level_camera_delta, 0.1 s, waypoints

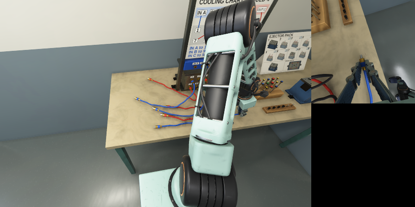R 508 625 447, 41 91 7, 14 1 -99, 15. Base. Head -9 50. Camera 690, 0 77 64, 100 0 0

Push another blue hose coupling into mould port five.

R473403496499481500485 E503499
